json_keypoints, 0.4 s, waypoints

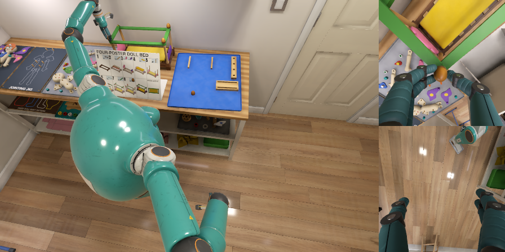R 112 -456 64, 1 1 -100, 64 77 1, 126, tips 0 -75 146, 12 74 147, -12 74 147. L 333 747 248, 1 -1 -100, -11 -99 1, 17, tips 0 17 145, 12 -17 146, -12 -18 146. Base. Camera -9 -498 1024, 30 41 -86, 74 -67 -5
{"right": {"points": [111.1, -456.6, 184.1, 65.0, -511.5, 63.3, 158.9, -399.6, 65.0], "thumb": [0.0, -74.9, 145.6], "index": [11.5, 73.7, 146.7], "middle": [-11.5, 73.7, 146.7]}, "left": {"points": [332.1, 747.6, 368.3, 330.8, 728.1, 248.4, 335.0, 765.1, 248.2], "thumb": [0.0, 16.9, 145.1], "index": [11.5, -17.2, 146.0], "middle": [-11.5, -17.7, 146.1]}, "base": [0.0, 0.0, 0.000]}

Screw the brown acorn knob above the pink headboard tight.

{"right": {"points": [111.1, -456.6, 184.2, 65.0, -511.5, 63.4, 158.9, -399.6, 65.0], "index": [11.5, 73.6, 146.8], "middle": [-11.5, 73.6, 146.8]}, "left": {"points": [330.0, 747.5, 368.1, 324.7, 737.5, 248.1, 337.8, 755.4, 248.1], "thumb": [0.0, 3.8, 140.0], "index": [11.5, -9.2, 143.1], "middle": [-11.5, -7.6, 142.1]}, "base": [0.2, 0.0, 0.000]}
